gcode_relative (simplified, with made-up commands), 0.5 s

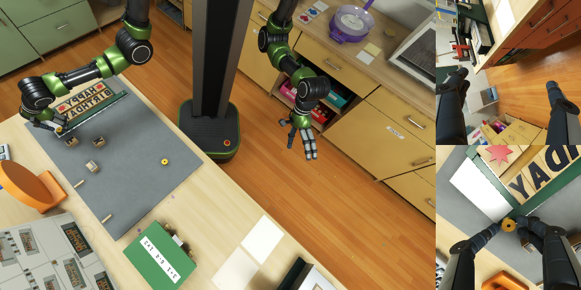R 365 -661 46, -1 3 -100, -14 99 3, 28, tips 0 -23 146, 12 22 147, -12 22 147. L 495 294 176, 77 14 -62, -61 -9 -78, 126, tips 0 75 145, 12 -74 147, -12 -74 147. Base. Camera 793 -93 869, -41 10 -91, 2 99 10

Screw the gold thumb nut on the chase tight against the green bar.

T1 G91 G1 X0.0 Y0.0 Z-4.4 A-0.3 B-0.1 C6.1 S28.0
